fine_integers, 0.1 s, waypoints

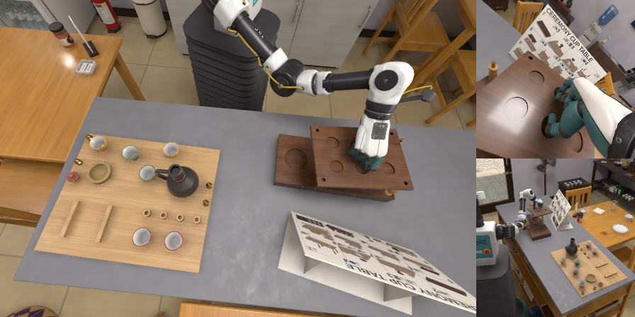R 598 -440 225, 0 0 -100, 39 -92 0, 20, tips 18 22 108, 19 68 109, 6 45 63, -11 43 56, -22 41 51. Base. Camera 384 -832 791, -15 37 -91, 90 44 3
59803,-43965,22457,-30737,-6312,34,1954,1766,2205,10788,1901,6836,10901,606,4483,6282,-1059,4275,5606,-2214,4148,5071,0,0,0

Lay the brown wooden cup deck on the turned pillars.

64094,-39303,20921,-30700,-6577,90,500,1779,3979,9980,2095,4943,9815,603,4485,6273,-1080,4294,5592,-2137,4142,5153,72,45,10
